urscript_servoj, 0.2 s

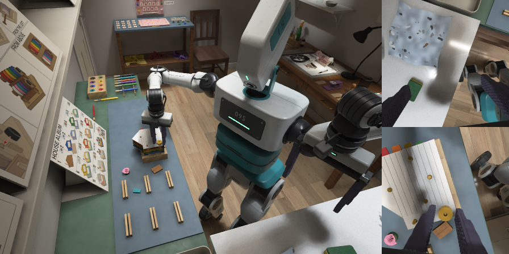R joints 51 75 -43 134 -90 103 -162, 313 -308 117, 0 0 -100, -61 79 0, 36. L joints 12 135 21 106 -36 103 -153, 287 334 403, 0 0 -100, 0 -100 0, 128. Torso joints 381. Base. Camera 767 374 912, -53 -54 -65, -73 68 3
servoj([0.8978, 1.3171, -0.7569, 2.3467, -1.5701, 1.7910, -2.8306]) # right
rq_move(184) # right
servoj([0.2039, 2.3607, 0.3615, 1.8562, -0.6262, 1.7892, -2.6702]) # left
rq_move(0) # left
set_torso([0.381])
set_base([0.000, 0.000, 0.0000])

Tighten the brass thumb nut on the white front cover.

servoj([0.8974, 1.3167, -0.7564, 2.3468, -1.5705, 1.7916, -2.8651]) # right
set_base([0.000, 0.000, 0.0004])
